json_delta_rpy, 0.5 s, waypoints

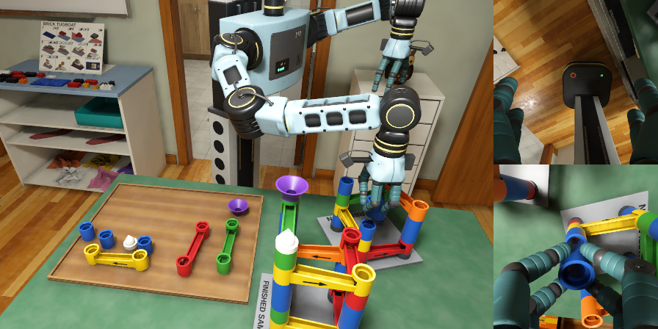R 576 -333 193, 1 0 -100, -64 77 0, 6, tips 19 -10 130, 19 12 130, -19 11 130, -19 -11 130. L 423 102 305, 0 0 -100, 0 -100 0, 112, tips 19 66 131, 19 -66 131, -19 -66 131, -19 66 131. Base. Camera 714 -937 661, -53 65 -55, 77 64 1

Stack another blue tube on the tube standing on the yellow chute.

{"right": {"position": {"x": -0.3, "y": -0.9, "z": -29.0}, "grip": 0.00, "thumb": {"thumb_x": -1.0, "thumb_y": 9.0, "thumb_z": -3.0}, "index": {"index_x": 2.0, "index_y": -17.0, "index_z": -8.0}, "middle": {"middle_x": 2.0, "middle_y": -17.9, "middle_z": -8.9}, "ring": {"ring_x": 2.0, "ring_y": 17.0, "ring_z": -8.0}}, "left": {"position": {"x": 0.2, "y": -0.1, "z": 0.0}, "rotation": {"roll": 0.0, "pitch": 0.1, "yaw": 0.0}}, "base": {"forward": 0.0, "left": 0.1, "turn_left": 0.0}}
